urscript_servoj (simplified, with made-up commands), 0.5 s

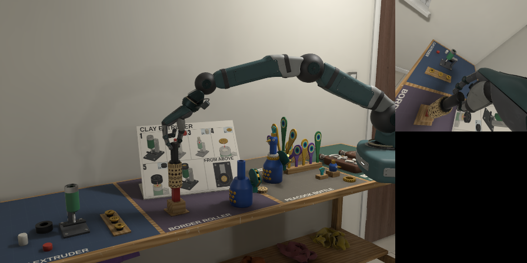R joints -16 53 50 40 0, 787 223 1043, 0 0 -100, 96 27 0, 1, tips 1 35 124, 29 59 125, 7 45 69. Torso joints 634. Base. Camera 431 1407 1328, 22 -96 -19, -98 -22 -2
servoj([-0.2772, 0.9169, 0.8807, 0.6958, 0.0010])
rq_move(251)
set_thumb([0.001, 0.035, 0.124])
set_index([0.029, 0.059, 0.125])
set_middle([0.007, 0.045, 0.069])
set_torso([0.634])
set_base([0.000, 0.000, 0.0000])

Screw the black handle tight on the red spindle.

rq_move(255)
set_thumb([0.016, 0.043, 0.122])
set_index([0.020, 0.050, 0.121])
set_base([0.000, 0.000, -0.0002])
